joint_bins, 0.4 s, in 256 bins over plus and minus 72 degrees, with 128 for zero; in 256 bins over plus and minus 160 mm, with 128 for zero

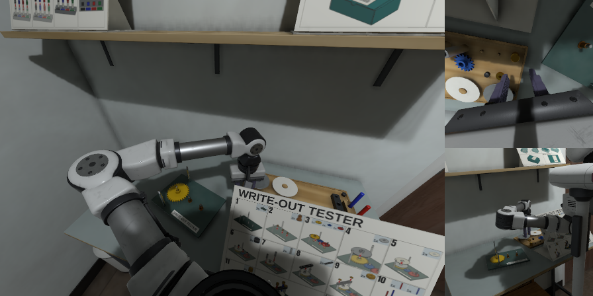R joints -64 101 84 128 78 88 100, 614 -5 992, 0 0 -100, -28 96 0, 42. Torso joints 670. Base. Camera 255 15 1473, 77 14 -63, 17 -98 0

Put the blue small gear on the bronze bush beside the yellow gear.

155 129 134 124 131 124 105 98 128 128 128 128
